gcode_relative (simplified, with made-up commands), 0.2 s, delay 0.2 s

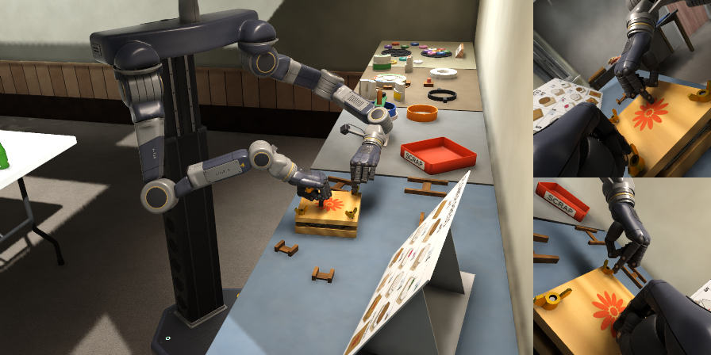R 440 117 920, 16 21 -96, 59 76 26, 0, tips 21 44 80, 17 48 124, 6 44 75, -10 40 66, -22 38 60. L 473 234 935, 13 -32 -94, -35 87 -34, 0, tips 21 -44 80, 17 -46 124, 6 -44 74, -10 -40 67, -22 -39 60. Base. Camera 1378 -848 1658, -70 57 -44, 65 76 -5

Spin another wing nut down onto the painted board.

T1 G91 G1 X-0.3 Y-0.3 Z0.2
T1 M100 (index) 0.8 -1.8 -0.7
T2 G91 G1 X-6.1 Y5.4 Z0.2
